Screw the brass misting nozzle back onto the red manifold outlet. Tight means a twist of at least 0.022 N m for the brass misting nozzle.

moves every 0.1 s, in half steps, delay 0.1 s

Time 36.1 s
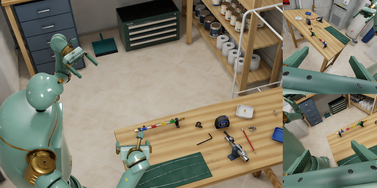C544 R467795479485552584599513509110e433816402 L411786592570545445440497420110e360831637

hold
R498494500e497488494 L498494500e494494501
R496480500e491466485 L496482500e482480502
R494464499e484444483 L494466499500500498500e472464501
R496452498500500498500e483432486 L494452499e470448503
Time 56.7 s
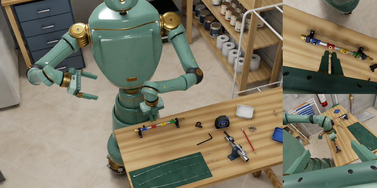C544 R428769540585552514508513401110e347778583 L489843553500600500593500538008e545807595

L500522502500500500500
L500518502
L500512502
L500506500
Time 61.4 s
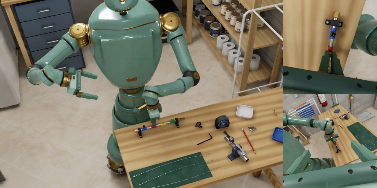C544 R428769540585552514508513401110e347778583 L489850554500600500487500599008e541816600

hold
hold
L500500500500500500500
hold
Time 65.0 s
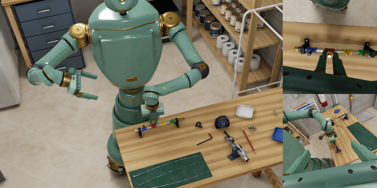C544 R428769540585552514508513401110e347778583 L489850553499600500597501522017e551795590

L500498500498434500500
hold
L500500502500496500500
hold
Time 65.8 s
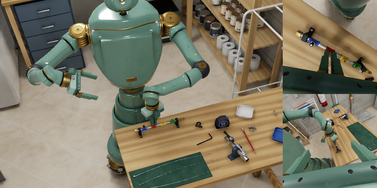C544 R428769540585552514508513401110e347778583 L489850553499600500588501548008e552793590

L500500502500614500500
L500500502500614500500
L500500502500612500500e495518507
L500500502500612500500
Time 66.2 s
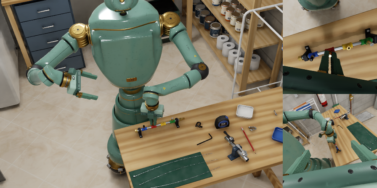C544 R428769540585552514508513401110e347778583 L489850553499600500595501468008e551796591

L500500502500614500500
L500500502500614498500e493516507
L502500502500612498500
L502500500500612500500
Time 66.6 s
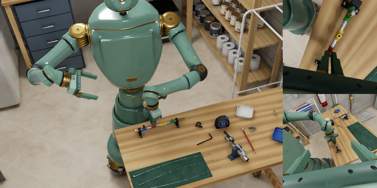C544 R428769540585552514508513401110e347778583 L489850553499600500539500408008e550800592

L502500500500612500500e495518507
L502500500500614500500
L502498500500614500500
L502498500500612498500e491516507
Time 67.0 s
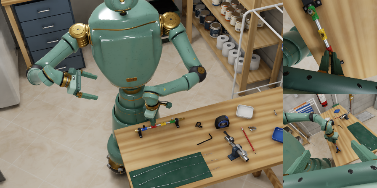C544 R428769540585552514508513401110e347778583 L489850553499600500458500409008e549803594

L500498498500612498500
L500498498500612500500
L500498498498614502500
L500498498498614500500e491518509
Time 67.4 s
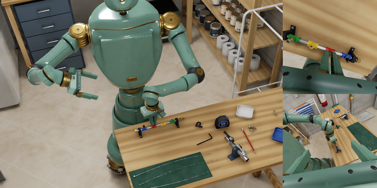C544 R428769540585552514508513401110e347778583 L489851554499600501405499469008e547806595

L500498498500612500500
L500498498500612500500
L498498496498612500500e489518507
L498498496498614500500
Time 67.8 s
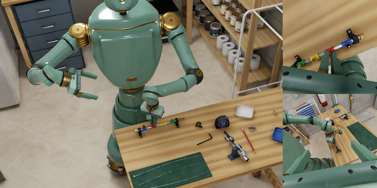C544 R428769540585552514508513401110e347778583 L489851554500600501413499550008e545810597

L498498496500614500500
L498498496500612500500e485518509
L496498498500604502500
L496498498498568502500
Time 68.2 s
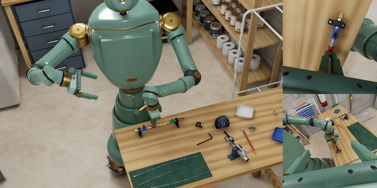C544 R428769540585552514508513401110e347778583 L489851554500600501478499598008e543813598

hold
hold
hold
L500500500500500500500
hold
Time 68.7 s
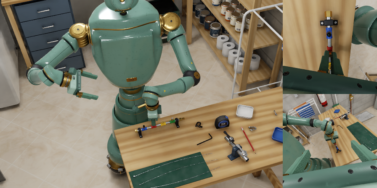C544 R428769540585552514508513401110e347778583 L489851553500600500498500600008e542814599

hold
hold
L500500500500500500500
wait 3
L498498500498452500515
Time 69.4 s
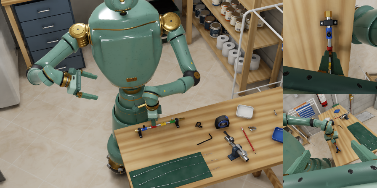C544 R428769540585552514508513401110e347778583 L489851553500600501499499600008e542814599

L496498498498406500509
L496498498498388500500e507484491
L500498500500388500500
L500498502498386500500
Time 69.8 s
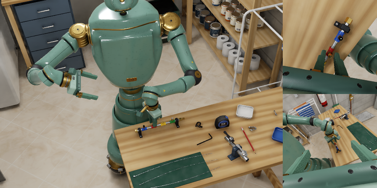C544 R428769540585552514508513401110e347778583 L489851553500600500439500579023e544812598

L500500502498386500500e509486493
L500498500498386500500
L500498502500388500500
L502498502500388500500e507486491
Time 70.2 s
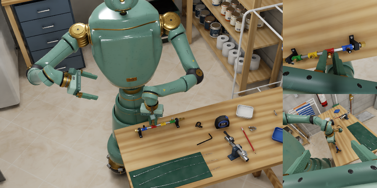C544 R428769540585552514508513401110e347778583 L489851553500600500400500507017e546808596

L502500502500388500500
L500500502500388500500
L500498500498386500500
L500498500498386500500e505486493
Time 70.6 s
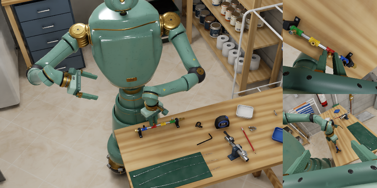C544 R428769540585552514508513401110e347778583 L489851553500600500427500431017e548805594

L500498502500388500500
L500500502500388500500
L500500500500386498500
L500498500500386500500e504488496
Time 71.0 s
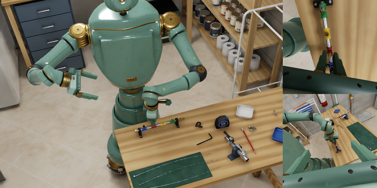C544 R428769540585552514508513401110e347778583 L489851553500600500502500400017e549801593

L500498502498388500500
L502500502498388500500
L502498502500388500500
L500498502500388500500
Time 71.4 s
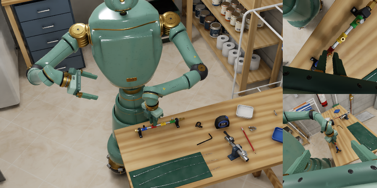C544 R428769540585552514508513401110e347778583 L489850553500600500575500434017e550798592

L498498500500386500500e502488496
L500500502498386500500
L500500502498388500500
L500498500500388498500
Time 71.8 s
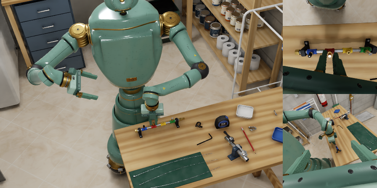C544 R428769540585552514508513401110e347778583 L489850553500600500599500512017e551795590

L500498500500394500500
L500498502498434500500
L502500502500476500500
L500498500500496500500
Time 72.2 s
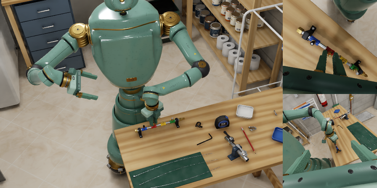C544 R428769540585552514508513401110e347778583 L489850553500600500575500566017e552791589

hold
hold
L500500502500546500483e498514504
L500500502500592502500
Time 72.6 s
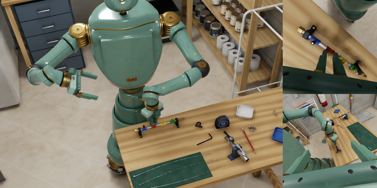C544 R428769540585552514508513401110e347778583 L489850553500600500577500564017e551791589

L500500502502612502500
L500500502502614500500
L500500502500614500500e495520507
L500500502502614500500
